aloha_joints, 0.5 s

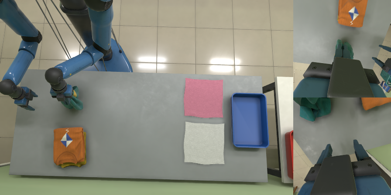R joints 6 -4 117 6 -104 -94, 437 -230 182, 18 9 -98, 98 -1 18, 71. L joints -37 7 123 -12 -111 34, 438 -1 282, 37 -3 -93, 4 -100 5, 6. Torso joints 787. Base. Camera 603 416 1452, -17 0 -99, -4 100 1
[-0.650, 0.119, 2.147, -0.214, -1.938, 0.594, 0.07, 0.104, -0.064, 2.051, 0.107, -1.818, -1.635, 0.75, 0.787, 0.000, 0.000, 0.000]

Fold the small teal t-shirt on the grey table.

[-0.578, 0.101, 2.383, -0.324, -1.964, 0.382, 0.06, 0.104, -0.064, 2.051, 0.106, -1.818, -1.635, 0.75, 0.787, 0.000, 0.000, 0.000]
